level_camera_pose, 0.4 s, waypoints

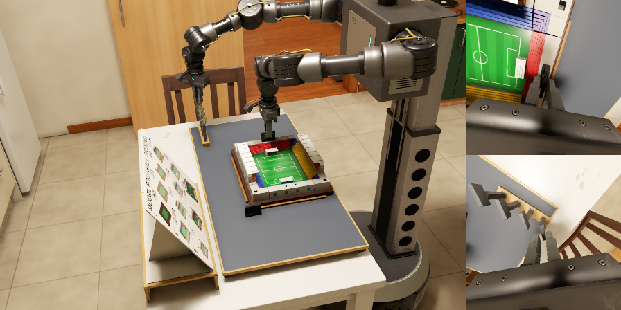R -201 908 1794, 0 100 0, -83 0 56, 12. L 84 965 1585, 0 100 1, -19 -1 98, 15. Base. Camera 1090, -3 56 83, 100 6 0
R450727698500600500417500556012 L521741646500600501481499598015 B500500500

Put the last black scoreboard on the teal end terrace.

R450727698500600500417500555012 L520731641500600500482500598018
